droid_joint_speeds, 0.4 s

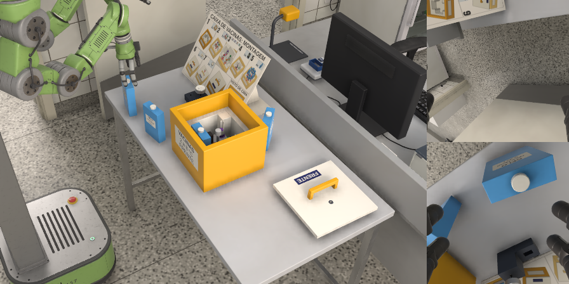R joints -28 -21 68 66 49 -140 20, 449 -27 204, 11 -3 -99, 51 86 3, 101, tips 18 -58 146, 18 58 147, -18 58 147, -18 -59 147. L joints 0 -9 46 101 133 129 120, 562 198 328, 58 0 -82, -79 23 -56, 126, tips 18 74 147, 18 -74 147, -18 -74 147, -18 74 147. Torso joints 782. Base. Camera -122 -1559 1355, 38 62 -68, 86 -51 1

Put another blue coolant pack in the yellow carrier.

[-0.20, 0.15, -0.27, -0.05, -0.23, 0.29, -0.18, 0.20, 0.000, 0.000, 0.000, 0.000, 0.000, 0.000, 0.000, 0.000, 0.000, 0.000, 0.000, 0.000, 0.00, 0.00, 0.00, 0.00, 0.00, 0.00, 0.00, 0.00, 0.000, 0.000, 0.000, 0.000, 0.000, 0.000, 0.000, 0.000, 0.000, 0.000, 0.000, 0.000, 0.000, 0.000, 0.000, 0.000]
